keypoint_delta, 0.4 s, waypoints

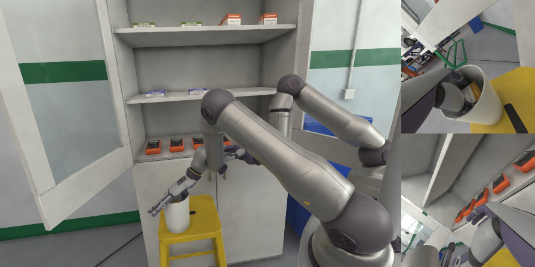R 71 337 782, -98 8 -16, -16 1 99, 90, tips 17 -2 137, 27 104 138, 6 105 138, -17 105 134. L -115 516 668, 0 100 0, 94 0 33, 90, tips 21 -33 141, 28 -106 138, 5 -173 108, -22 -160 106. Camera 1264, -2 28 96, 100 5 0

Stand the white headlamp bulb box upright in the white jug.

R500500500501500495499500504t500499500i500500500m500500500r500500500 L498464499505499502497500499t500500500i500499499m500499498r500500500
